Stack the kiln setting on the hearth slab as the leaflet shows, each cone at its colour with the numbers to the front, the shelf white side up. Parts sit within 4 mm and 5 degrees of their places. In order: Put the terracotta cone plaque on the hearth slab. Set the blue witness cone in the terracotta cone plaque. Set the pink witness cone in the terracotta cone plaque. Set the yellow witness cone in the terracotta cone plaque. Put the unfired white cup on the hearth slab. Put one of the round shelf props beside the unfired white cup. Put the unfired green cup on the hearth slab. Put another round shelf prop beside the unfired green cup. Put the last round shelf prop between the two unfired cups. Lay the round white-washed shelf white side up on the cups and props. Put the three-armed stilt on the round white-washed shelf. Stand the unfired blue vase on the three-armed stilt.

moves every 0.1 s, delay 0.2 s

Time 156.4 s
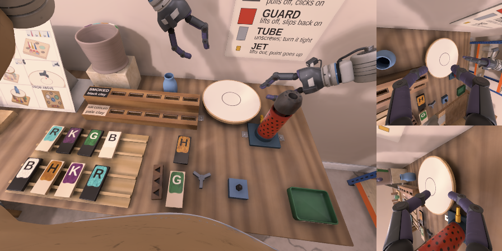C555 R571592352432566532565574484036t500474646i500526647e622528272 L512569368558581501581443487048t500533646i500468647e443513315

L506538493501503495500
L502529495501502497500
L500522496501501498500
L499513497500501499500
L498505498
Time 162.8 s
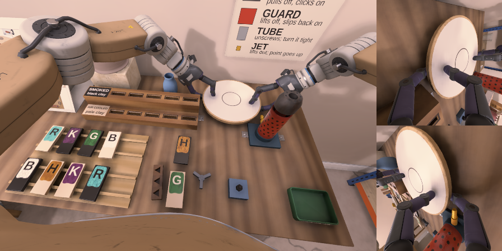C555 R564605348433574502572566478017t500484645i500518646e600533286 L522605360566575494573435478018t500517644i500482646e444536317

R499482497 L498482497
R499482497 L498482497
R499481497 L498481497501500503500
R499476497 L498476498
R498469497 L496470498
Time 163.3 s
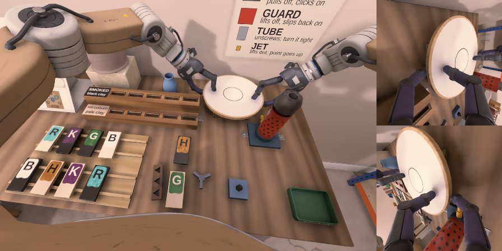C555 R564596348433574502572566478017t500485644i500518646e602527285 L522596360565575495573435478018t500516644i500481646e442530317

R493460496t500518493i500469484 L491461497
R488453495499501498500 L486453496501501502500
R484450493 L483451494
R482450491 L481450492
R480451486 L479451487500501502500
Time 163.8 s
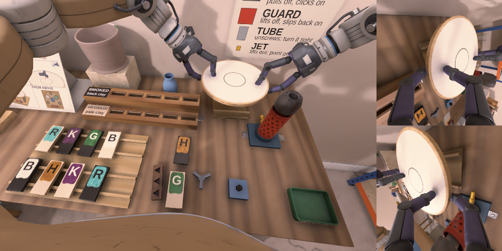C555 R560577347433574503572566478017t500485645i500518647e603514282 L518577360565575494573435477018t500516644i500481646e437518316

R480454480 L479454482e483478494
R480458474499501498500 L479458476e479482493
R479460470e507483487 L478460471e475481491
R478464465 L477464466500501503500e472483489
R477469461 L477469463500502503500t500483493i500531485e470487488
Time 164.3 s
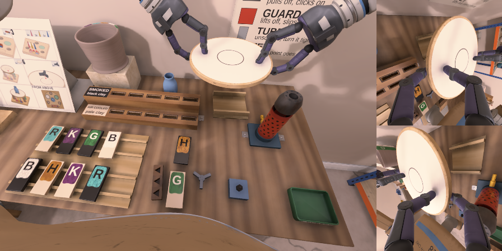C555 R549554338433574504572566477017t500485645i500518647e608502275 L507554351566575494572435477018t500516644i500481646e422507313

R477479457 L476479460e469494489
R476487455499501499500 L476487457e466499488
R477501455 L477500456e465507489
R479514456 L479513457500502502500e469514491
R483525461498500498500 L482526462e472518492
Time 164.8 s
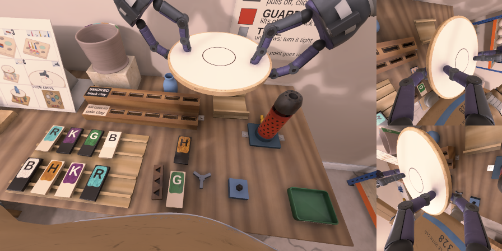C555 R537546317433574505571566476017t500485645i500518647e619502267 L495545330565575493572435476018t500516644i500482646e403506307

R486533465 L486534466e477519493
R489538468 L489538469e482519495
R491539470 L490539471e485519496
R494534476t500516493i500468483 L493534477e490516498
R496530481499500498500 L495530482501501503500e495514500
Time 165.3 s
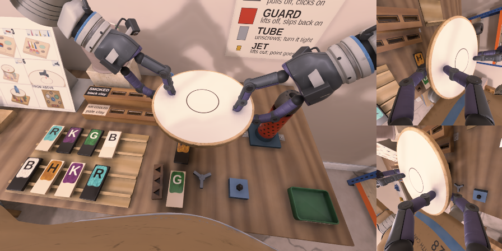C555 R529565298433574505571566476017t500485645i500518647e625512266 L488565312565575492572435475018t500516644i500482646e390518302

R498522488e498509506 L497521489e498510502
R499515493e498503506 L498514494e500506503
R500506497499500498500e497499505 L499506497e501500503
Re497499503 Le502500502
hold
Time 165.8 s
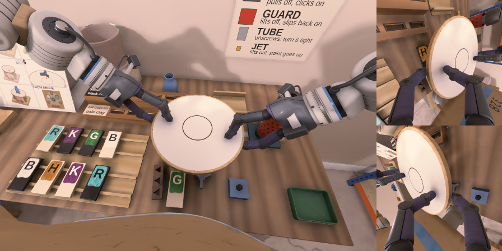C555 R528575294433574505571566475017t500485645i500518647e626518267 L487575308565575492572435475018t500516644i500481646e388524302

hold
hold
L500498499i500531483
R502498499 L501498500
hold
R502498499499500497500
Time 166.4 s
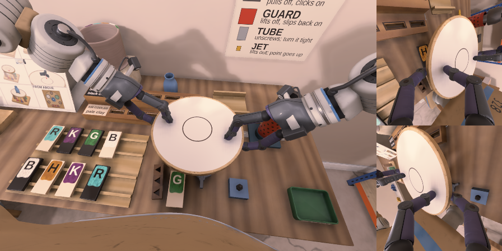C555 R528575294433574505571566475017t500485645i500518647e626518267 L487575308565575492572435475018t500516644i500481646e388524302

R501498499
hold
hold
Ri500467482 B500503500
B499508500
B499514501
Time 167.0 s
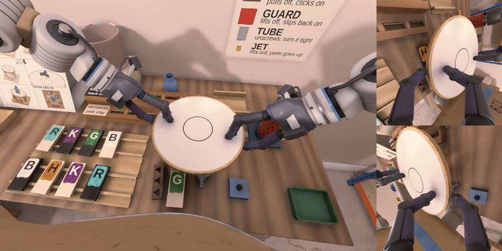C555 R529575294433574505571565475017t500485645i500518647e625517267 L487575308565575492572435475018t500516644i500481646e388524302

B499520501
B499526501
B498532502
Lt500484494i500532483 B497537502
B497542502
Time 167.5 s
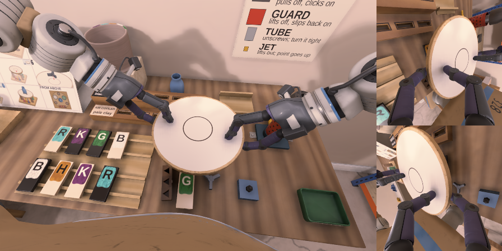C555 R529575294433574505571566475017t500485645i500518647e623517267 L487575308565576492572435475018t500516644i500481646e385524302

B497548502
B496553503
R499498499498500497500 B496557503
B496560503
R501498499499500497500 L500498499 B496564503
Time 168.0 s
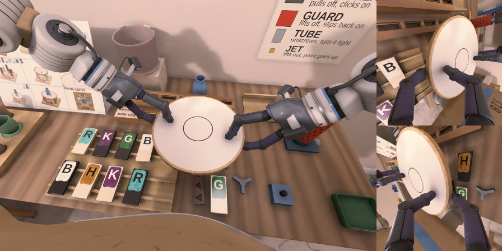C555 R529575294433574505571566475017t500485645i500518647e622517268 L487575308565575492572435475018t500516645i500482646e385524302

B495568503
R499498499 B495571504
B495571504
R501498499499500497500 B495574504
B495573503
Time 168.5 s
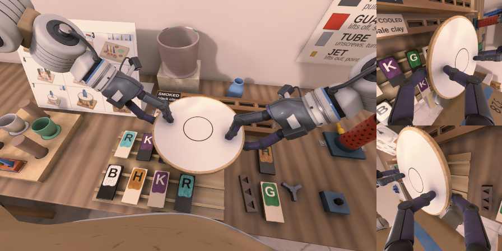C555 R529575294434575505571565475017t500485645i500518647e625517267 L487575308565575492572435475018t500516645i500482646e388524302

B495574504
Rt500515494i500466481 B495576504
L499498498502501503500 B495576504
B495575503
L499498499 B495572504
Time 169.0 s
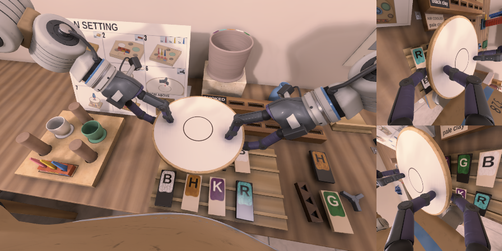C555 R529575294434575505572565475017t500485645i500518647e621517268 L487575308565575492572435475018t500516645i500481646e384524302

B495570504
B495568503
B495565503
B495562503
B496558503
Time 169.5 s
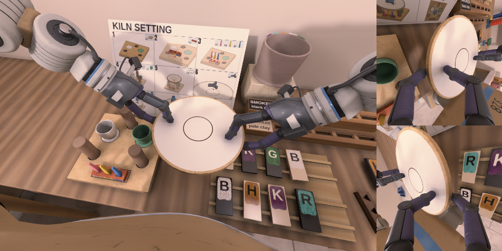C555 R529575294434575505572565475017t500485645i500518647e622517268 L487575308565575492572435474018t500516645i500481646e385524302

B497553503
L501498499501500504500 B497549502
B497544502
B497539502
R501498498 L500498498t500485494i500533482 B498533502
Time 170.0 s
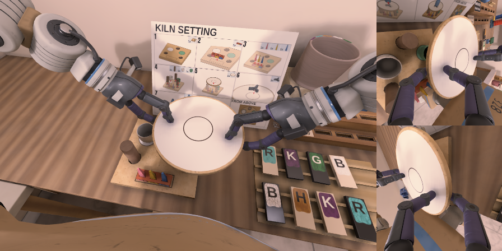C555 R529575294434575505572565475017t500485645i500518647e623517267 L488575308565576491572435475018t500516645i500481646e387524302

B498527501
B498522501
B499516501
B500509501
hold
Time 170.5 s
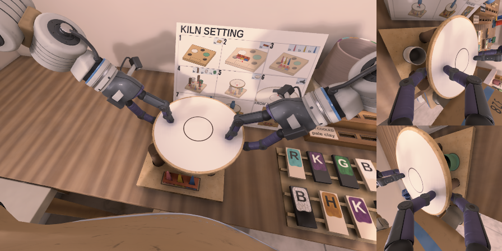C555 R529575294434575505572565475017t500485645i500518647e625517267 L488575308565576491572436475018t500516645i500481646e388524302

hold
hold
hold
hold
hold
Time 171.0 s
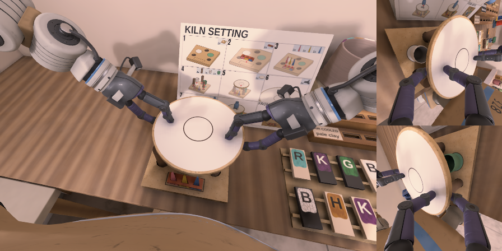C555 R529575294434575505572565475017t500485645i500518647e625517267 L487575308565576492572436475018t500516644i500481646e388524302

hold
R500499499 L499499499
R495503499499499497500t500514495i500466480 L494503498
R490509499 L489509497502499503500
R490512499499498497500 L488513496502498503500
R493513499 L491514496
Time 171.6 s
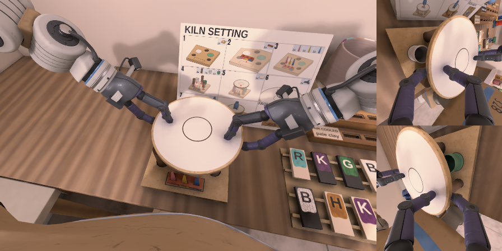C555 R526577295434575504572565475017t500485645i500518647e623518270 L485577308565576492572436475018t500516644i500481646e386525301

R497511499 L496511498501499503500
R500507499 L499508499
R501503499
hold
hold
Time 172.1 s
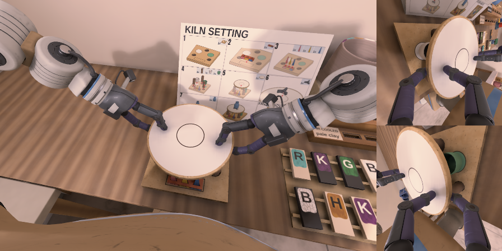C555 R524583295434575503572565476017t500485645i500518647e622522272 L483583307565576493573435477018t500516644i500481646e384529299

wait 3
Lt500486495i500533481
hold
hold
R501501499i500465479 L500502499
R501504499 L500505499
R501506499 L500506499
R501505499 L500505499
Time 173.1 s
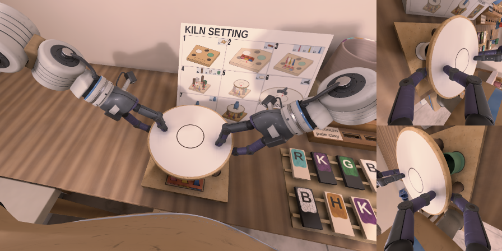C555 R525585295434575503572565477017t500485645i500518647e622523272 L483585308565576493573435477018t500516644i500481646e384529299

R501502499
hold
hold
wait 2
R500499499500500499500t500507498i500481492 L501500499500500500500t500492498i500518492
Rt500501500i500499500 Lt500499500i500501500
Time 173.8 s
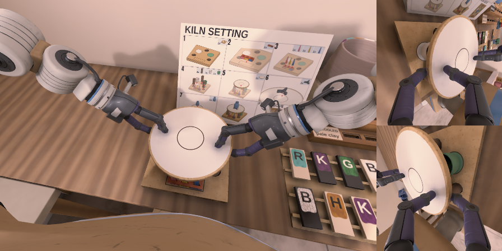C555 R525586295434575503572565477017t500485645i500518647e622524272 L483586308565576493573435477018t500516645i500482646e384530299

Rt500498500i500502500 Lt500502500i500498500
Rt500495500i500504500 L501499498t500504500i500496500
Rt500488500i500509499 Lt500512501i500489500
Rt500479501i500516499 Lt500515501i500487500
Rt500485501i500513499 Lt500512501i500491500
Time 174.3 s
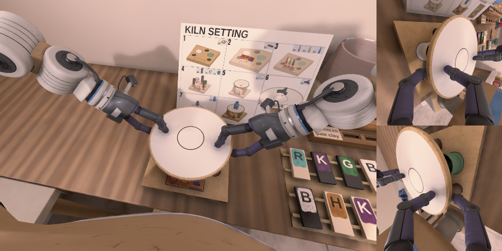C555 R525586295434575503572565477027t500479645i500523647e622524272 L483586308566575493572435477028t500521645i500477647e384531299

Rt500492501i500507500 Lt500504501i500497500
Rt500499500i500501500
R502498498i500499500 L499498500
R510498495 L493498501t500499500
R518498492 L486498503
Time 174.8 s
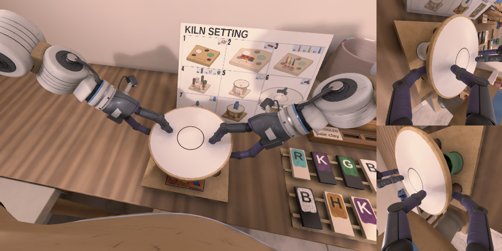C555 R525586295434575503573565477053t500465646i500535647e622524272 L483586308565576493573435477046t500532646i500469647e384530299

R521495492499500500500 L483496503
R522491494498501499500 L484492504
R529491496497503498500 L483487507501500502500
R538493497496504496500 L479482510503500505500
R547498497495505495500e517492471 L472481515505500508500
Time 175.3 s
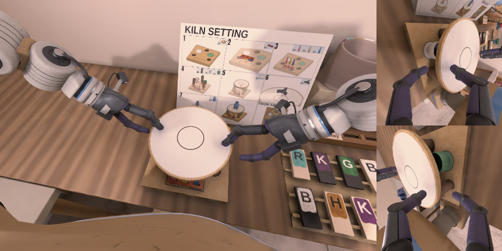C555 R535584292435576503573564475053t500465646i500534646e630523263 L475584310565576494573435477045t500531646i500469647e378529293

R553501498494507493500 L462484520507500511500
R556502500493508492500 L456486524508500513500
R555503500492509492500 L455488525509500515500e501483497
R555504500492510491500 L455489525509500517500e502477498
R555504500492510490500 L455489524509500517500e505475498
